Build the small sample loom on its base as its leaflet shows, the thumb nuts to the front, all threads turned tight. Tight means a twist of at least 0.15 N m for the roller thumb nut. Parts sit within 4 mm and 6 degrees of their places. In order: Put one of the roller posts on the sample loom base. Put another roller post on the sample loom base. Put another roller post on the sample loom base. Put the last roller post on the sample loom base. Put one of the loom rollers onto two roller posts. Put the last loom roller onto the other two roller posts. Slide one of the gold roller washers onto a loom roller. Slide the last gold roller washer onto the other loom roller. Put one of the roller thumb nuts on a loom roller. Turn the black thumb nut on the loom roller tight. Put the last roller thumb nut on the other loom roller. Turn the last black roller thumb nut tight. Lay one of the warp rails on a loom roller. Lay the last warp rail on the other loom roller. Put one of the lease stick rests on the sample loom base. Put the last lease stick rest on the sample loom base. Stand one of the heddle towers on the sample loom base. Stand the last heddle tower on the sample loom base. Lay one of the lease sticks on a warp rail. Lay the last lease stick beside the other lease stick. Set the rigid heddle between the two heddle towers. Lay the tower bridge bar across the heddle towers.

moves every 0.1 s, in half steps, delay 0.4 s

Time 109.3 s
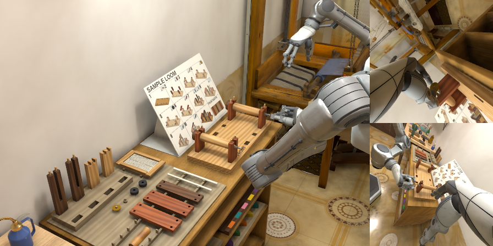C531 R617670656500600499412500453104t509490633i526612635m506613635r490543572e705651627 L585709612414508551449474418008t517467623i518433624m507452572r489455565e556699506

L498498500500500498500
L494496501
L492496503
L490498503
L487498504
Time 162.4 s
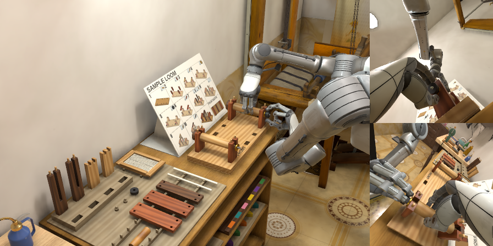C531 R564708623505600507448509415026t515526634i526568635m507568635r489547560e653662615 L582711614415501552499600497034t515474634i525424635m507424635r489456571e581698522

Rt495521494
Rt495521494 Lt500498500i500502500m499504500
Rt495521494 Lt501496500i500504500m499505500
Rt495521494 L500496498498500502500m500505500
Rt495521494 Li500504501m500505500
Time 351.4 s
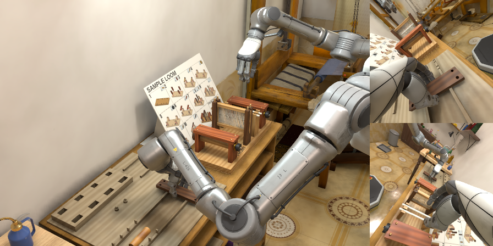C531 R561668618500600500437500422033t515526635i526575636m507575636r489543571e656643624 L489724514499600501447500415035t514475634i525424635m507423635r489456568e530681429

R592502558500518498500 L509392509t501484496r500499497
R592502558500518498500 L509388509t501484496r500499497
R589502559500516500500 L509390509t501484496
R589502559500516500500 L514396520t501484496r500499498
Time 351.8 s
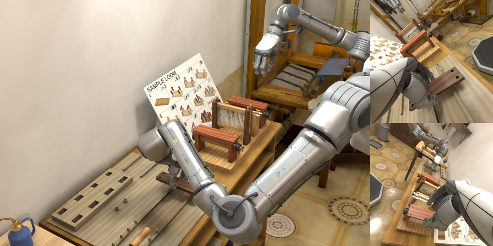C531 R582668632500600499426499432033t515526635i526575636m507575636r489543571e680646629 L490711515499600500447499415035t514475634i525424635m507423635r489456564e526674427

R589502559500518498500 L526404535t501484496r500499499
R580500552500516498500 L539426557t501484496e470482551
R563500542500512500500 L549456575t501484497
R541500527500508500500 L558480588t501484497
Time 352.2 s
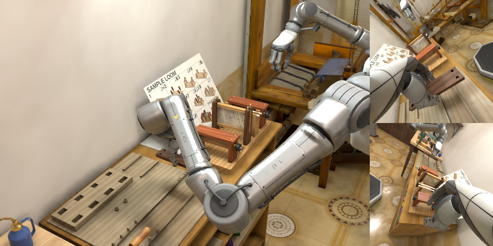C531 R601669645500600500418500442033t515526635i526575636m507575636r489543571e697646629 L491688517499600500447499415035t514475634i525424635m507423635r489455561e519665429

R519500512 L559490592t501484497
L559494590t501483496
L561494590t501483496
L563494590t501483496e495520588
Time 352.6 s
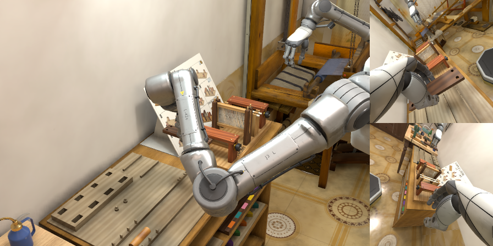C531 R616669655500600500413500452033t515526635i526575636m507575636r489543571e708645628 L500675530499600499447499415035t514475634i525424635m507423635r489454560e513662440

L563494592t501483496e501520593
L561494592t501483496e504516595
L561494592t501483496
L561496590t501483496
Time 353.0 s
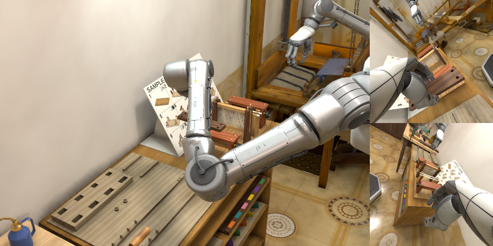C531 R617670656500600500412500452033t515526635i526575636m507575636r489543571e708645628 L512674550500600499447499415035t514475634i525424635m507423635r489454560e510664457

L561494590t501483496
L561494590t501483496
L561496592504498500500t501483496
L553504579t501483496
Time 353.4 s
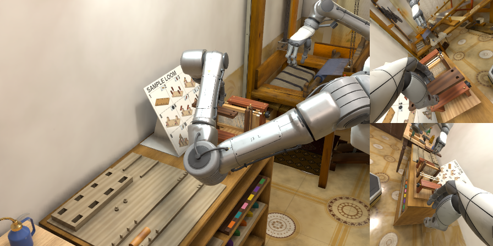C531 R617670656500600500412500452033t515526635i526575636m507575636r489543571e708645628 L525673569500600499447499415035t514475634i525424635m507423635r489454560e511666477

L536520553t501483496
L519524527t501483496
L507514507t501483496
R500496496 Lt501483496
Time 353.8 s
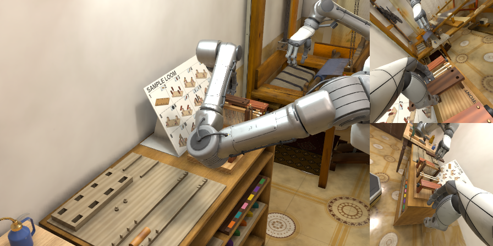C531 R617670656500600500412500452033t515526635i526575636m507575636r489543571e708645628 L536672586500600499448499415035t514475634i525424635m507423635r489454560e514666492

L500500498t501483496i500508499
Lt500483496
Lt500483496
Lt500483496m499508498
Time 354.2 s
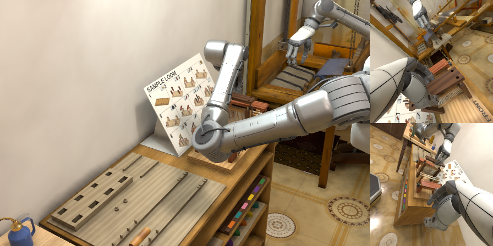C531 R617670656500600500412500452033t515526635i526575636m507575636r489543571e709645628 L541676594499600500448500415035t514475634i525424635m507423635r489454560e517667498

R499498496 L497500496t501483496
Lt501483496
Lt501483496
R500498498 Lt501483496
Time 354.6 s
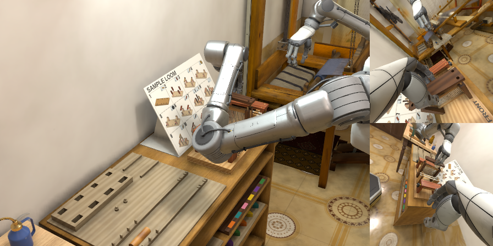C531 R617670656500600500412500452033t515526635i526575636m507575636r489543571e709645628 L541676595500600500448500415035t514475634i526424636m507423635r489454560e517668498

Lt501483496
Lt501483496
L500506498499500496500t501483496
L500516500497498492500t501483496
L500516500t501483496
L500510500t501483496
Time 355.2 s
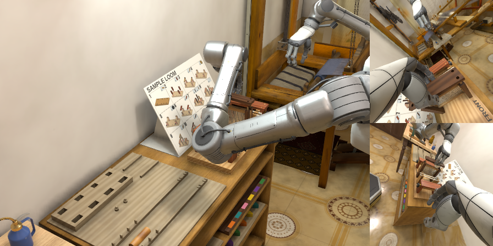C531 R617670656500600500412500452033t515526635i526575636m507575636r489543571e708645628 L540677594500600500448500415035t514475634i526424636m507423635r489454560e517668498

L500508498500500498500t501483496
L502510496t501483496
L500510496t501483496
L500510498t501483496
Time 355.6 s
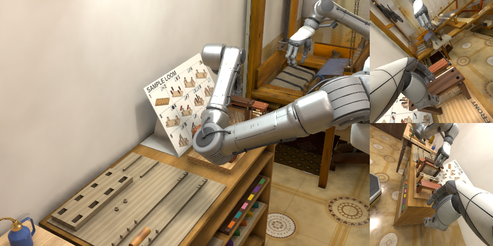C531 R617670656500600500412500452033t515526635i526575636m507575636r489543571e708645628 L540679595503600499449501414035t514475634i526424636m507423635r489454560e518669498

L500510498t501483496i498509498
L500510498t501483496e508512503
L500506498t501483496
Lt501483496
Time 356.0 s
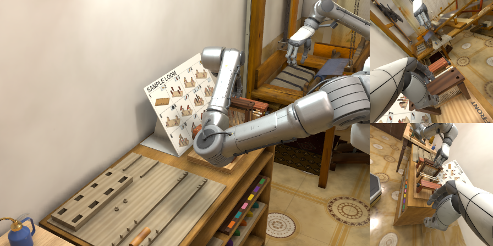C531 R617670656500600500412500452033t515526635i526575636m507575636r489543571e708645628 L540682595504600499449501414035t514475634i526424636m507423635r489454560e519670497

Lt501483496
Lt501483496
Lt500487497i500507498m500506498
Lt500495499i500503499m500502499
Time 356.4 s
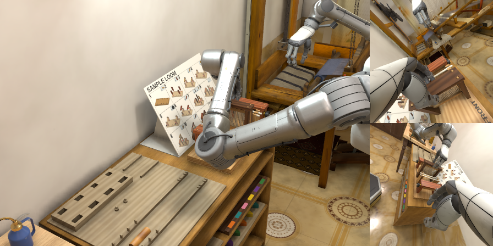C531 R617670656500600500412500452033t515526635i526575636m507575636r489543571e708645628 L540684595504600499449501414035t514475634i525424635m507423635r489454560e519672497

Lt500501500i500499500m500499500
L502500496502500502500
L502498496i500499500m500499500
L500478498500500500500t500501500i500499500m500499500
L499454496t500502500i500497500m500497500
R500498498 L493440479t499507500i500494500m500494500r500501503
L483440456t499507500i500493500m500493500r500502506
L472450432r500502508
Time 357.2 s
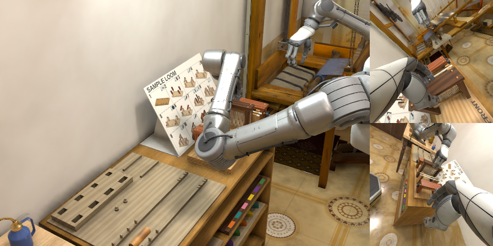C531 R617670656500600500412500452033t515526635i526575636m507575636r489543571e708645628 L541684595503600499449501414039t514477634i526422635m507422635r489454560e519672497

L466466413m500498500r500502507
L463474405r500501505
L461476405498500498500
L463476405r500500502e485490424
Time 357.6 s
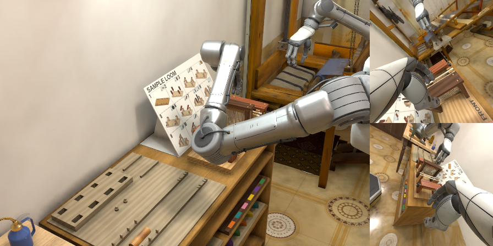C531 R617670656500600500412500452033t515526635i526575636m507575636r489543571e708645628 L538672589503600499449501414051t513483634i526416635m507415635r489455564e514666493

L465476407e491490426
L469480422
L477486441
L488492466
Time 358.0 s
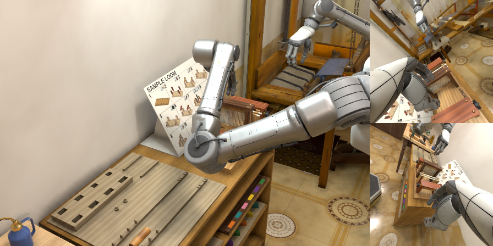C531 R617670656500600500412500452033t515526635i526575636m507575636r489543571e708645628 L531666570504600500449502414054t513484634i526414635m507414635r489457570e510664475

L496496487
hold
hold
hold
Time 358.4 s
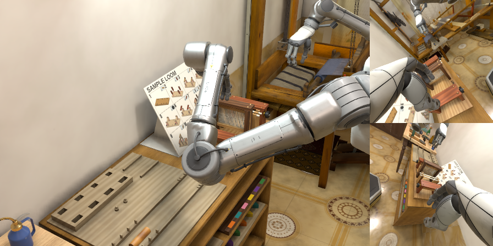C531 R617670656500600500412500452033t515526635i526575636m507575636r489543571e708645628 L525663555504600500449502414054t513484634i526414635m507414635r489457571e509662464

hold
hold
hold
hold
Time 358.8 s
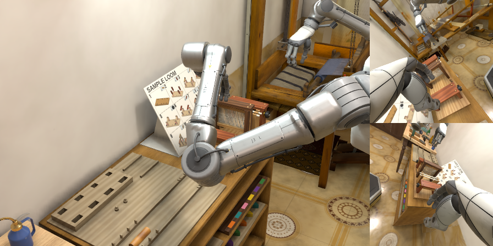C531 R616670656500600500412500452033t515526635i526575636m507575636r489543571e708645628 L524663555504600499449501414054t513484634i526414635m507414635r489457571e509662463

hold
hold
hold
hold
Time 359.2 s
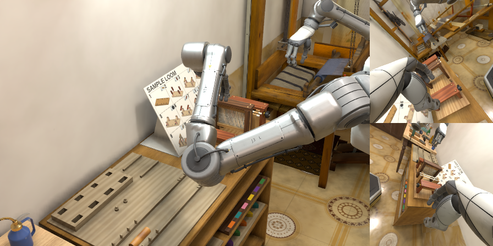C531 R617670656500600500412500452033t515526635i526575636m507575636r489543571e708645628 L524663554504600499449501414054t513484634i526414635m507414635r489457571e509662463

hold
hold
hold
hold
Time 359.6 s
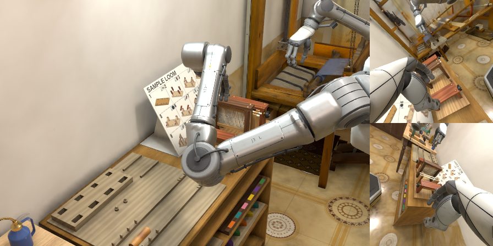C531 R617670656500600500412500452033t515526635i526575636m507575636r489543571e708645628 L524663555504600499449501414054t513484634i526414635m507414635r489457571e509662463

done
